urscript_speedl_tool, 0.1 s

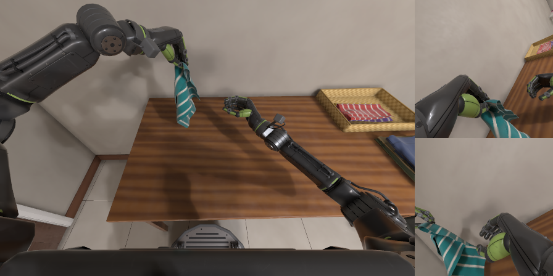R 76 380 459, -97 0 23, 23 -23 95, 19, tips 15 30 124, 21 64 125, 4 64 125, -13 64 122, -27 66 109. L -76 225 476, 29 88 36, -55 47 -69, 0, tips 14 -39 125, 21 -51 126, 3 -49 126, -12 -47 122, -28 -48 110. Base. Head 0 52. Camera 1354, 0 79 62, 100 0 0

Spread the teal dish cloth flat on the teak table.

speedl(in_tool([0.000, 0.000, 0.000, 0.00, 0.00, 0.00]), a=5) # right
rq_move(205) # right
set_thumb([0.000, 0.000, 0.000]) # right
set_index([0.000, 0.000, 0.000]) # right
set_middle([0.000, 0.000, 0.000]) # right
set_ring([0.000, 0.000, 0.000]) # right
set_little([0.000, 0.000, 0.000]) # right
speedl(in_tool([0.000, 0.000, 0.000, 0.00, 0.00, 0.00]), a=5) # left
rq_move(255) # left
set_thumb([0.000, 0.000, 0.000]) # left
set_index([0.000, 0.000, 0.000]) # left
set_middle([0.000, 0.000, 0.000]) # left
set_ring([0.000, 0.000, 0.000]) # left
set_little([0.000, 0.000, 0.000]) # left
set_base([0.000, 0.000, 0.00])
set_head([0.00, 0.00])
